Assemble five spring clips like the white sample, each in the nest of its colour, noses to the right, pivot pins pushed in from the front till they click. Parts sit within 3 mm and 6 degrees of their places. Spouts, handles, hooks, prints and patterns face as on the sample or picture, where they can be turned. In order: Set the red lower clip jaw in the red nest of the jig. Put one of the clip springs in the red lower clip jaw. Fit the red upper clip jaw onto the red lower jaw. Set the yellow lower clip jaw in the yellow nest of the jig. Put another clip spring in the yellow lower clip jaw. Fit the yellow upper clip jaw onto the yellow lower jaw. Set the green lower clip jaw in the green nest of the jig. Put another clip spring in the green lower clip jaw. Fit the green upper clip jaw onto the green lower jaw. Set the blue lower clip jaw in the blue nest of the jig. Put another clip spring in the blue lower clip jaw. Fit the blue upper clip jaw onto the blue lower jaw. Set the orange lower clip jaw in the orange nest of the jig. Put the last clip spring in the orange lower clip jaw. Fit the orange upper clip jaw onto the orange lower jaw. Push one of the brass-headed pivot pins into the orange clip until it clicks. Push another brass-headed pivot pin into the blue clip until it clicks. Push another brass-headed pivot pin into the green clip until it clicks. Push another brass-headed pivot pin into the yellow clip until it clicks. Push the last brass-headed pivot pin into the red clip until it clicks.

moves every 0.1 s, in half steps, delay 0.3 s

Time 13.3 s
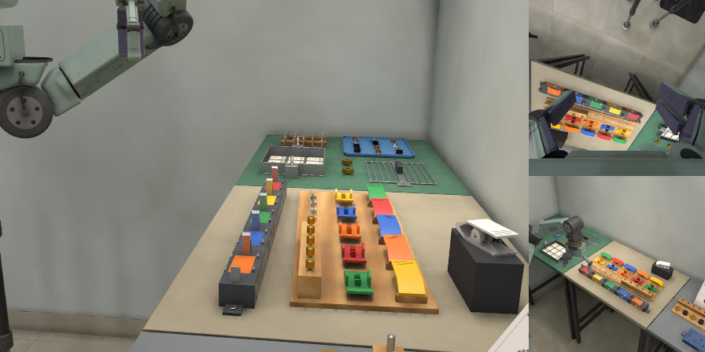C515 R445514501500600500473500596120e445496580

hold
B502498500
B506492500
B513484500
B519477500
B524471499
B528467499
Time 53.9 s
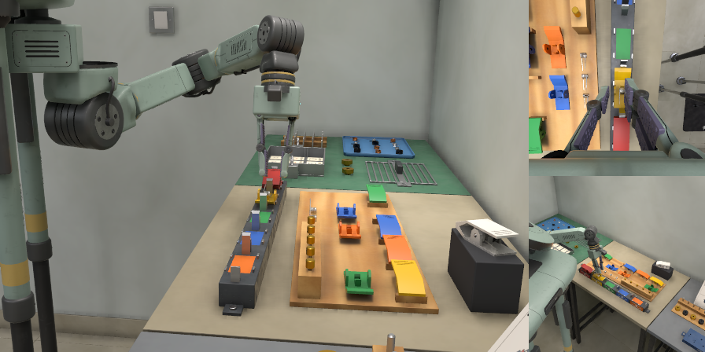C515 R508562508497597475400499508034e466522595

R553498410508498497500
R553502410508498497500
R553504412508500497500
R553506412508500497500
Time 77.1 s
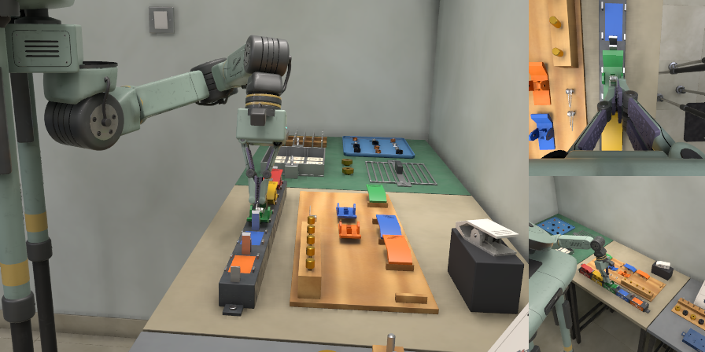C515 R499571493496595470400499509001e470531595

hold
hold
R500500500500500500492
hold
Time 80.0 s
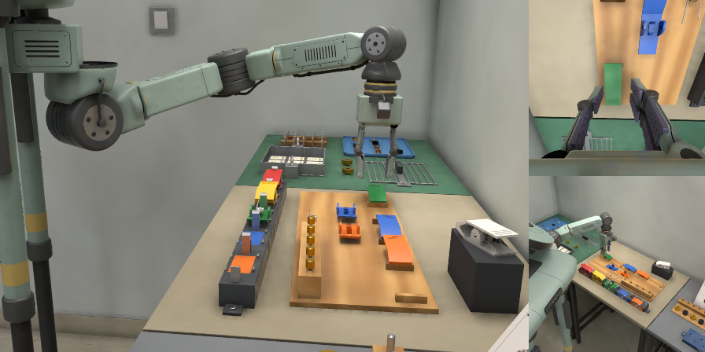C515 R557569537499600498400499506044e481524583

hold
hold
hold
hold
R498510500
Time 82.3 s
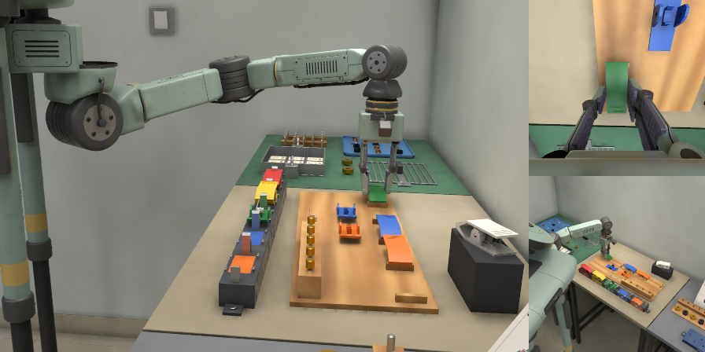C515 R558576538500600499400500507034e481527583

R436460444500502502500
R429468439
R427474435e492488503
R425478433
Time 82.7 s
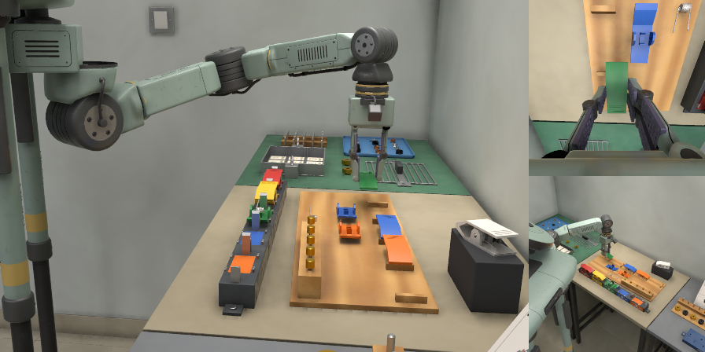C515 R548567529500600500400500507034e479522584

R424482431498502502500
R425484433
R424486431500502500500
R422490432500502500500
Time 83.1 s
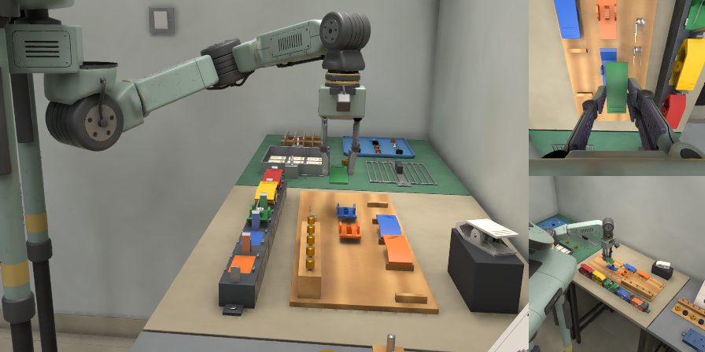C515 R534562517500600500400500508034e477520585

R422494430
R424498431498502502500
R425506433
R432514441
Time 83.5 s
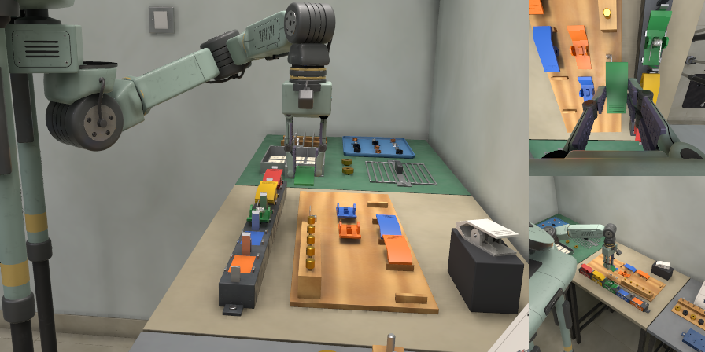C515 R517559502500600500400500509034e478515582

R452520458
R474522475
R491514491
hold
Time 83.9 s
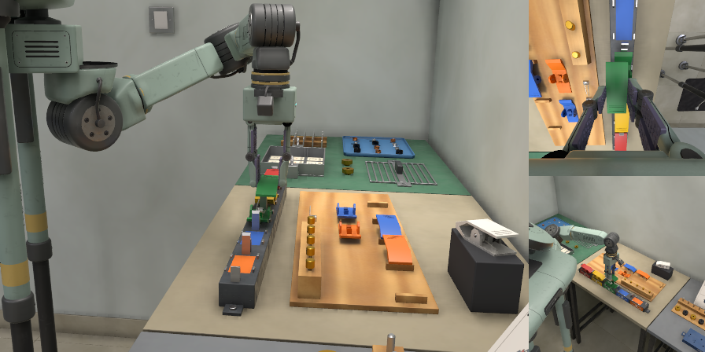C515 R501562488500600500400500510034e482512576

R500500500
hold
hold
hold
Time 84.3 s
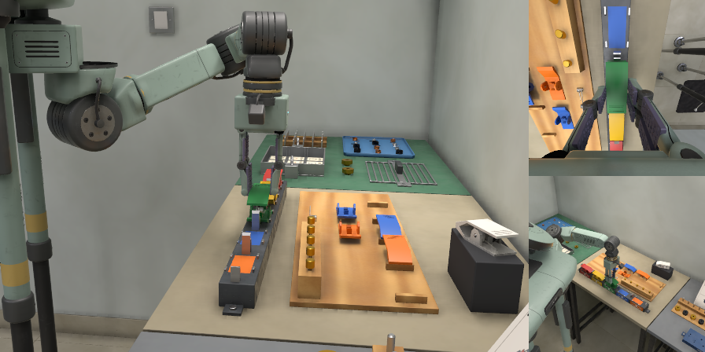C515 R500564487499600499400499510034e482512575

hold
R500508500
R500516500
R500520500
R500520500
R500518500
R500514500
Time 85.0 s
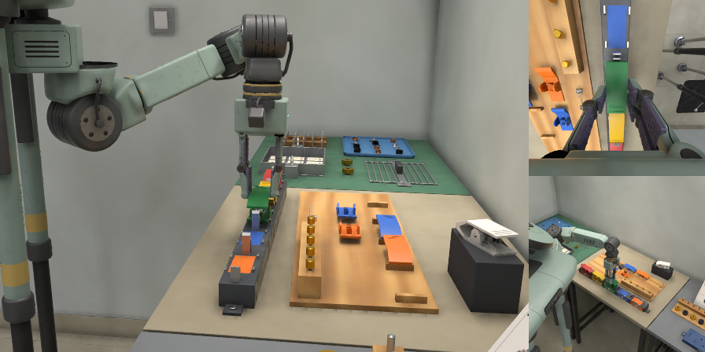C515 R500566487499600499400499510034e482513575

R500508500
hold
hold
R500502500500500500511
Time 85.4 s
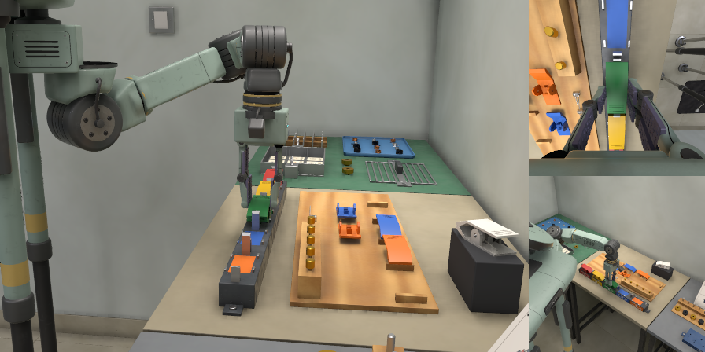C515 R500569487499600499400499510034e483515576

hold
hold
hold
hold
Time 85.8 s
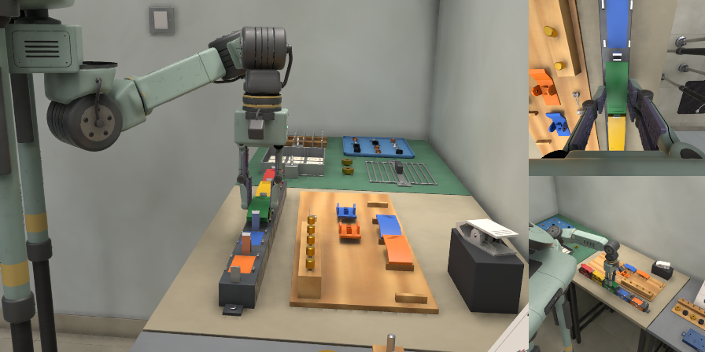C515 R500570487499600499400500510034e483515576

hold
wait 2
R500486500
R504472503
R522462515
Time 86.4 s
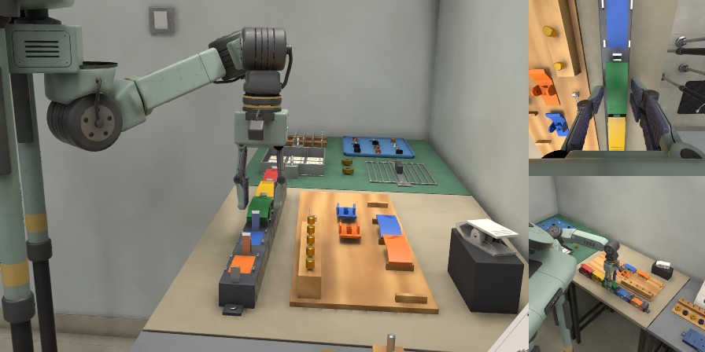C515 R500570487499600499400500510045e483515576

R544460528
R562472540500498500500
R575488548
R580500552500498500500
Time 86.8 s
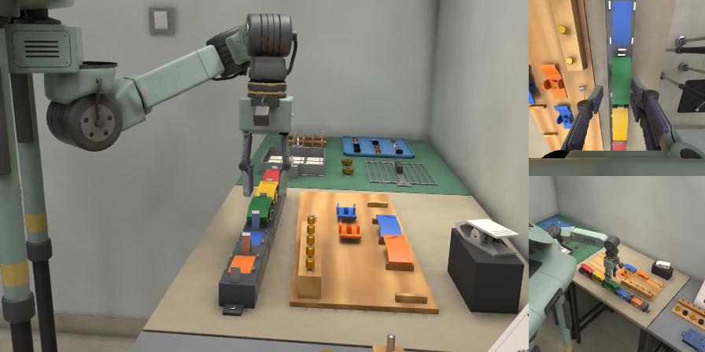C515 R505562490499600499400500510045e481513577

R582508556
R580516554502498500500
R575522550
R573532547500498498500
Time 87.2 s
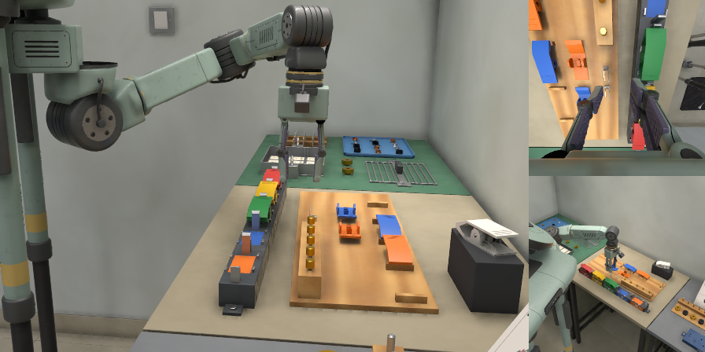C515 R520561500499600499400499508045e480515579

R564540540
R542540527
R520530511
R506516503
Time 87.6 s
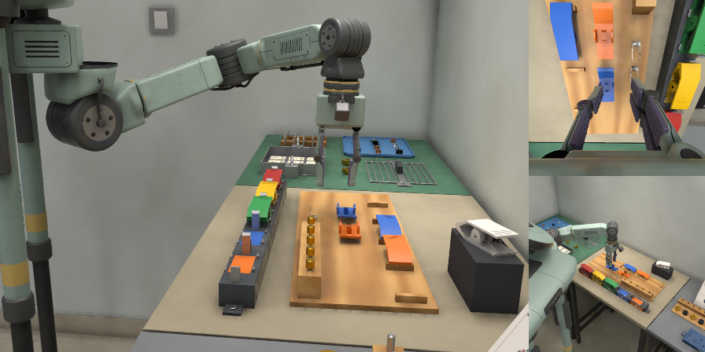C515 R536567511499600499400499507045e481520581

hold
hold
hold
hold
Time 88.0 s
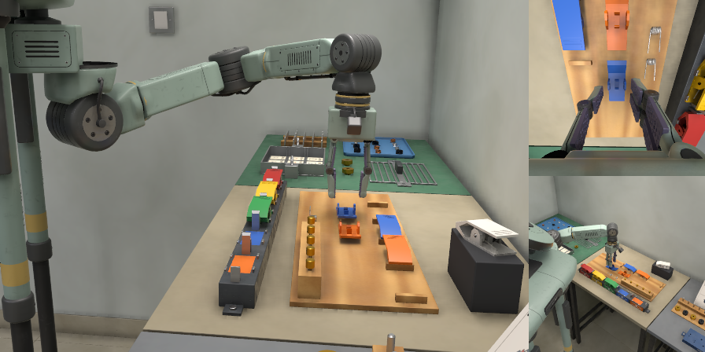C515 R540572513499600499400499507045e482523581

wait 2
R500516498
R500530498
R500534500
R498532500
R498520500
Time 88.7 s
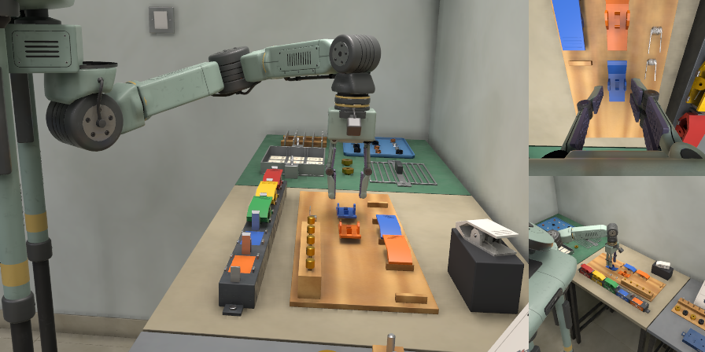C515 R540574513499600499400499507045e482525582

hold
hold
R500498500500500500460
R500500500500500500460
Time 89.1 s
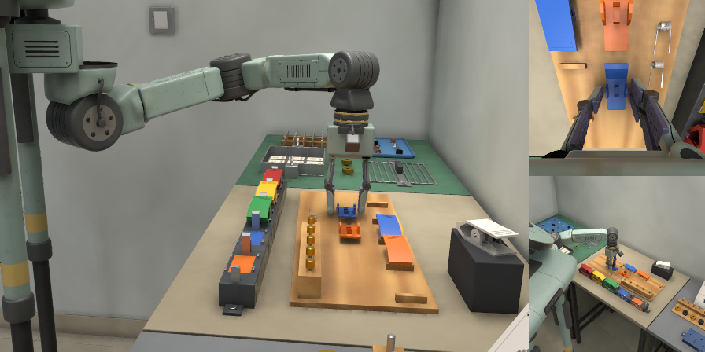C515 R540580513499600499400499507045e482527582

R500500500500500500460
R500500500500500500461
hold
hold
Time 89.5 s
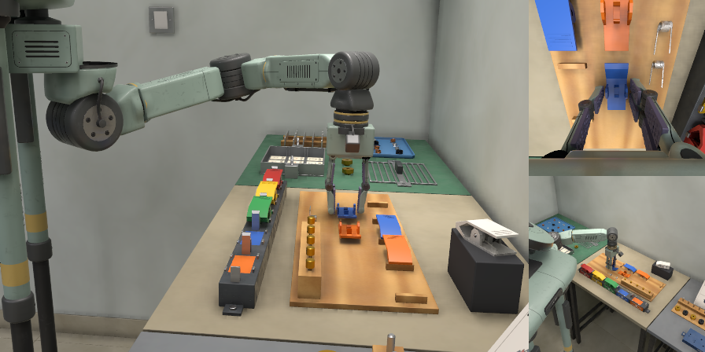C515 R540580513499600499400499507035e482527582

hold
hold
R500484498
R495468491
R476456469
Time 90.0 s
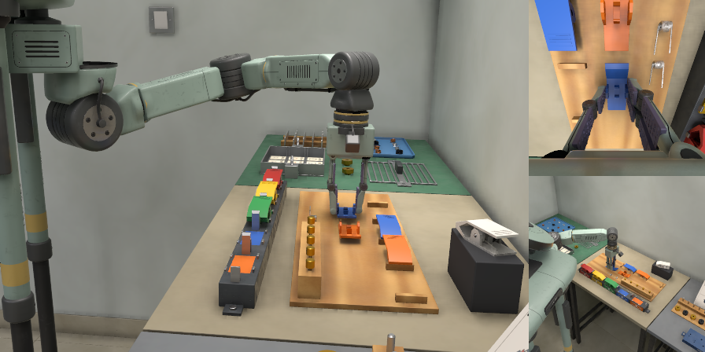C515 R540580513499600499400499507034e482527582

R457448447
R443452433
R438460426500502502500
R437470424
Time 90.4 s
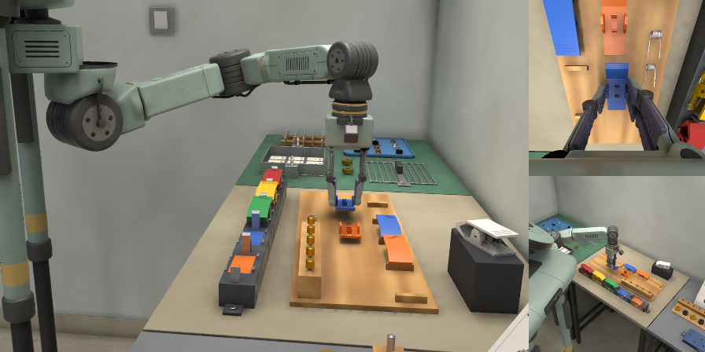C515 R538574510499600499400500507034e482524581

R437474424
R435476422
R435480422498502500500
R435486420
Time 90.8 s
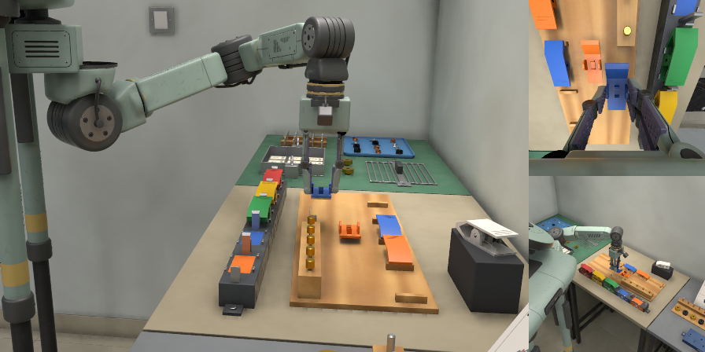C515 R523564492499600499400499508034e486515572

R437492420500502500500
R437500424
R442508429
R459518449498502502500
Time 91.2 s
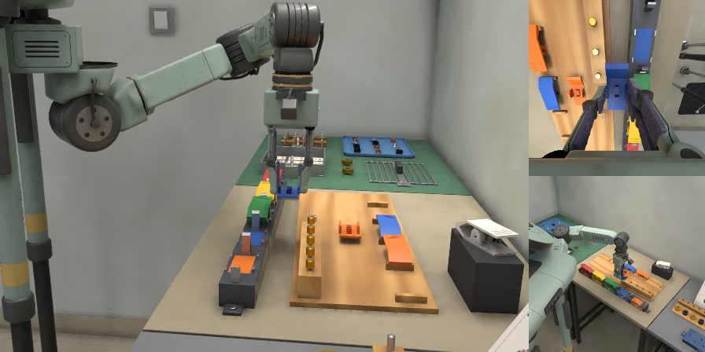C515 R510560477500600499400500509034e489511564

R478522475
R490516489
hold
hold
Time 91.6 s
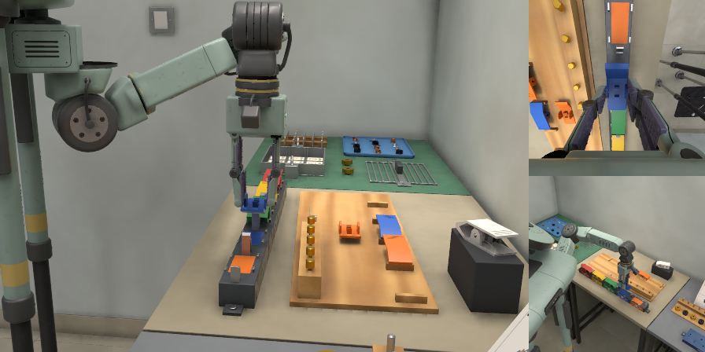C515 R498562462499600500400499510034e493508552

hold
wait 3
R502516502
R502532502
R500534502
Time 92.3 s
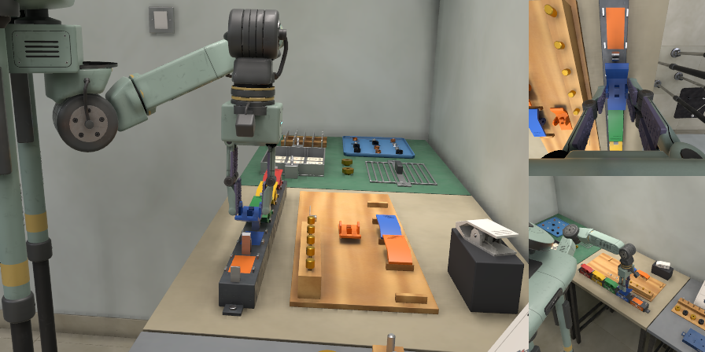C515 R497564461499600499401499510034e494509551

R500528500
R500520500
R500514500
hold
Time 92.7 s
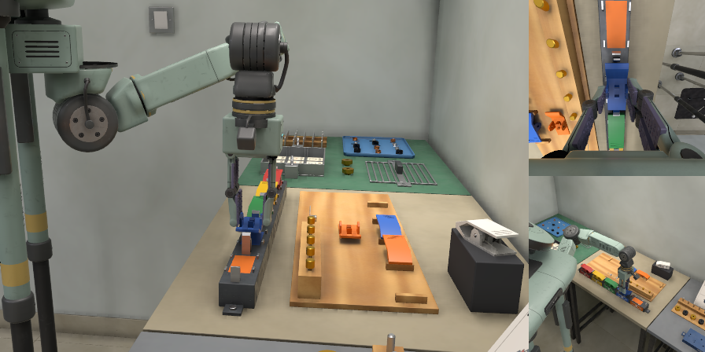C515 R497570461499600499401499510034e495512552

R502500500
R504500499
R504502499
R504506499
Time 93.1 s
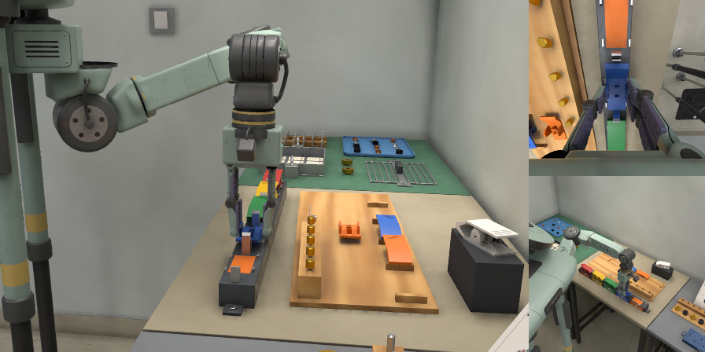C515 R497572461499600499401499510034e495512552

R502510500
hold
hold
R502504502500500500510
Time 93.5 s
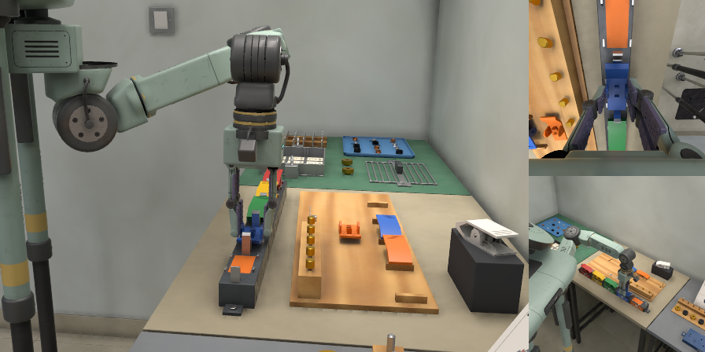C515 R497573461498600499401498510034e495513552

hold
hold
R500502500
hold
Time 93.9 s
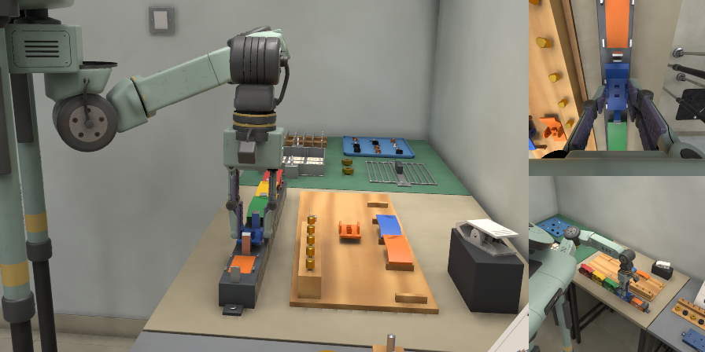C515 R497573461499600499401499510035e495513552

hold
hold
R500484500
R500468500e498492500
R503452504e495488505
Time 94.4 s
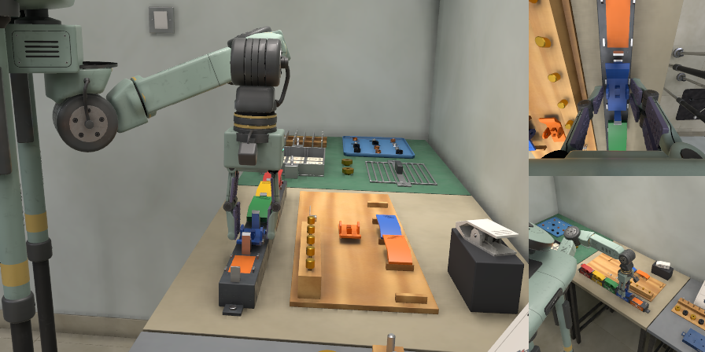C515 R498574461499600499401499510044e495513552

R508444513496498501470
R521452540492498499500
R533470568488498502500
R544488585484498502500
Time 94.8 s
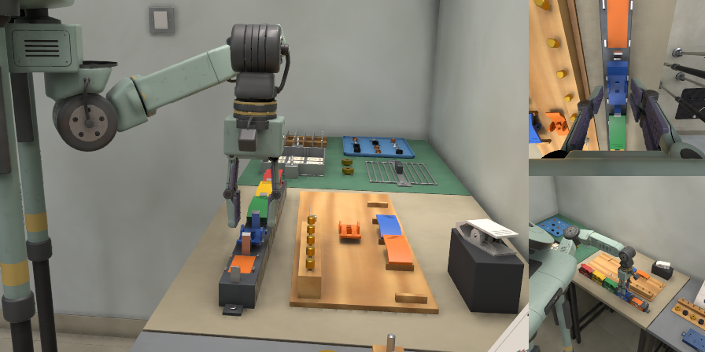C515 R498566462499600498401499510044e493510554

R546500591484498502500
R546508589486500502500
R546514589486500500500
R546522591486498500500
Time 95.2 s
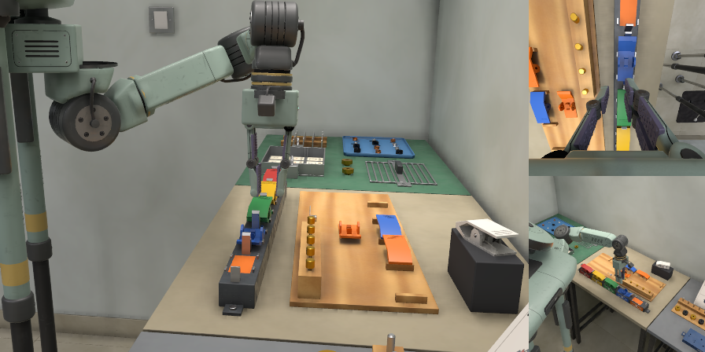C515 R505560475498599490400499508021e488514568

R544526587486498502500
R541534581488498502500
R536542570490498501500
R524540547494498501500
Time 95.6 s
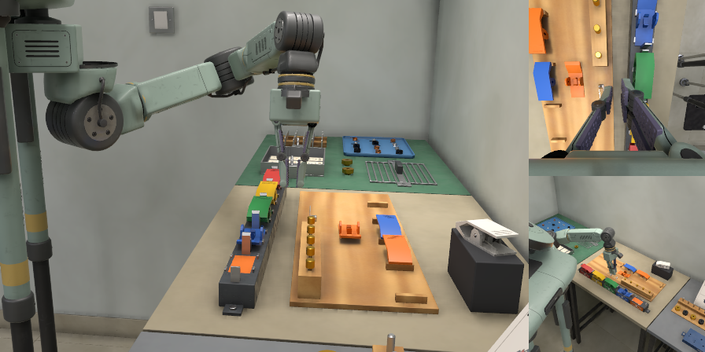C515 R515563494498598478400500508014e478526586

R514532526
R505516507
R500506502
hold
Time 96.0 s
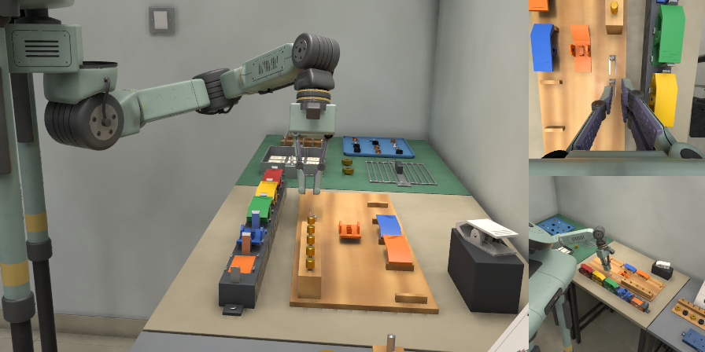C515 R522571509497595470400499506014e470538595

hold
hold
hold
hold
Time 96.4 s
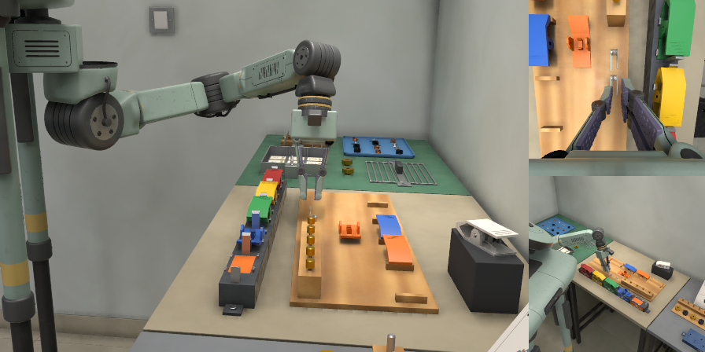C515 R523573510497595470400499506014e469539596

R500512498
R500524498498500498500
R500528498
R500526500
R500516500
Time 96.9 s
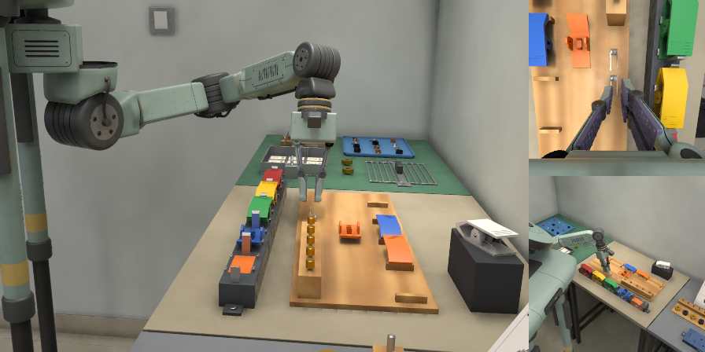C515 R523576510498595470400500506014e469540596

hold
hold
R500500500500500500486
hold
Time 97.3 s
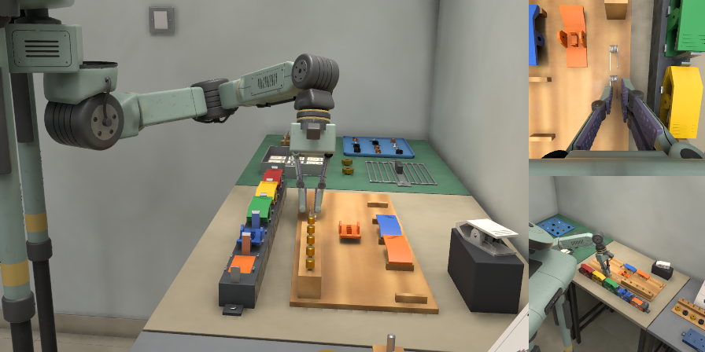C515 R523579510498595469400500506014e468542597

hold
hold
hold
hold
hold
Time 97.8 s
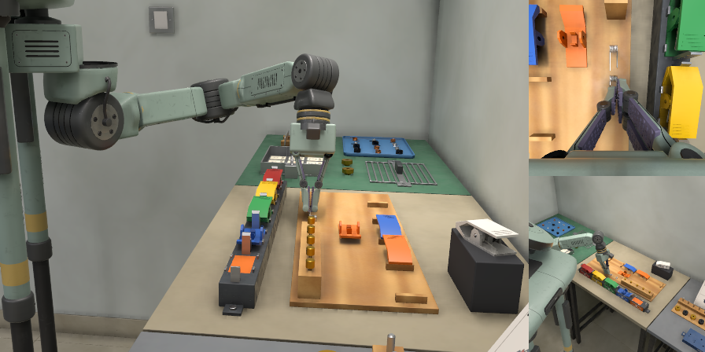C515 R523579510498595469400500506002e468542597

hold
R500484500
R499466496
R490450483
R477442465
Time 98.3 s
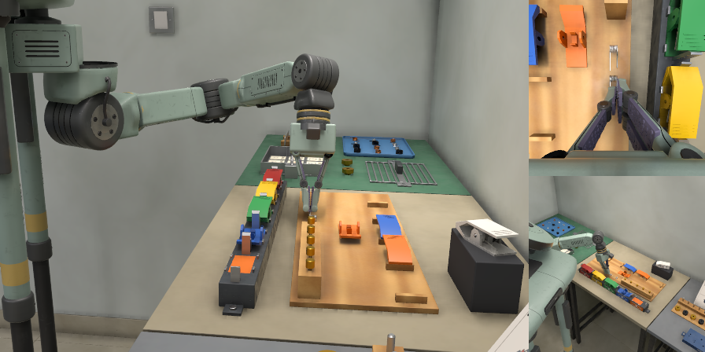C515 R523578510498595469400500506001e468542597

R464444442500502500500
R456456427
R449468420500502500500
R446474416
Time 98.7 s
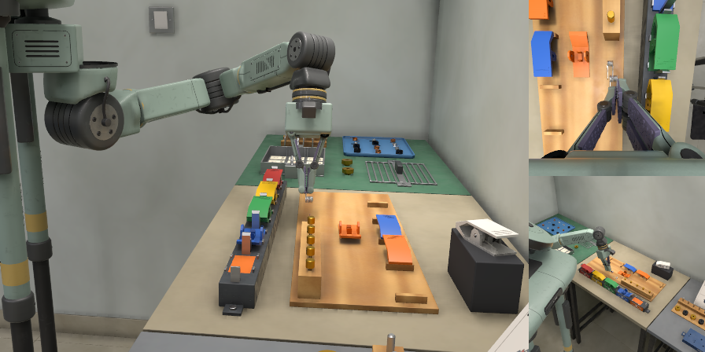C515 R518567503498595470400500507001e472534593

R446482414500502502500
R446490414
R448502416
R453514423
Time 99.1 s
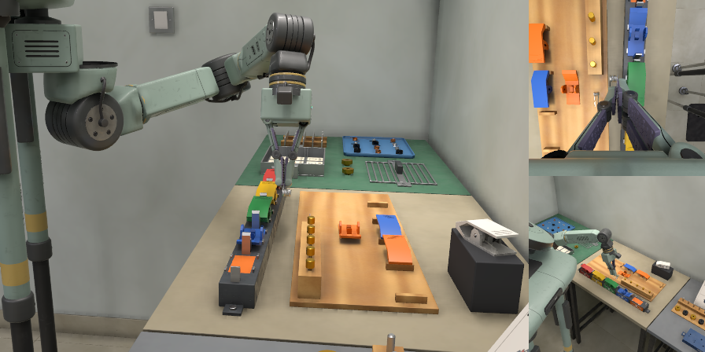C515 R508561487498595470400500508001e477528587

R469522450
R482526474
R495516493
R500506498
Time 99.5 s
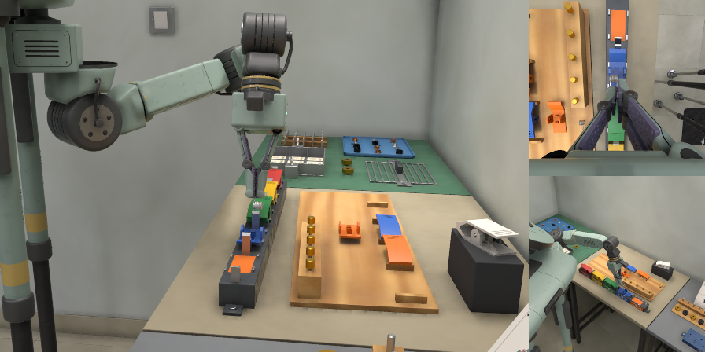C515 R497562469497596471400499508001e485522576

hold
hold
hold
hold
hold
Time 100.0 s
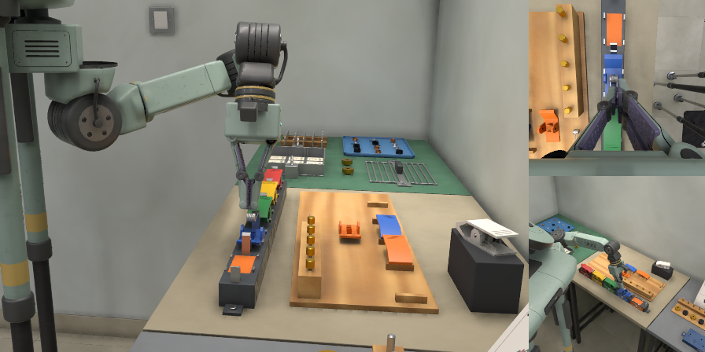C515 R496565468497595470400499508001e487523574

R500506500
R500512500
R500518500
R500520500
R500518500
R500514500
R498508500
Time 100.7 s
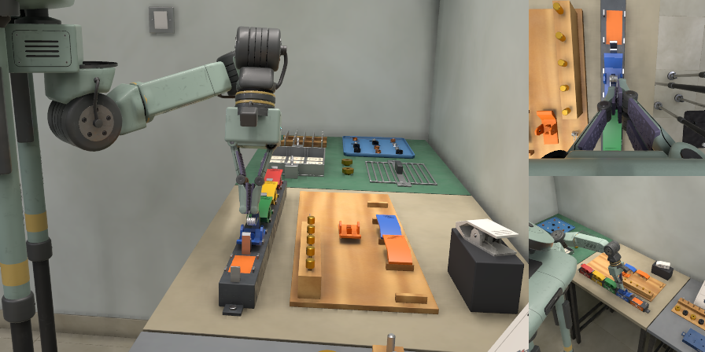C515 R496568467497595470400499508001e487524574

hold
hold
hold
R500500500500500500510
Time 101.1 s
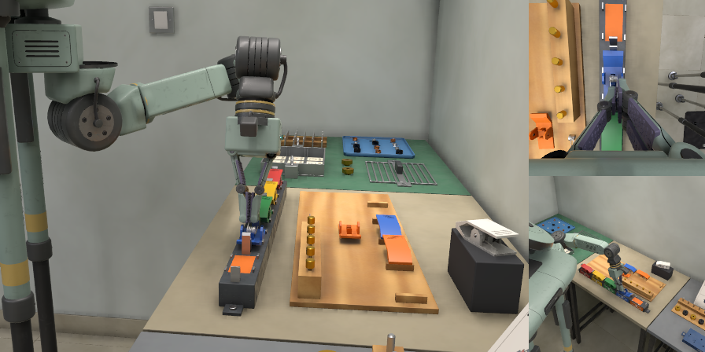C515 R496571468497595470400499508001e487525575

hold
hold
hold
hold
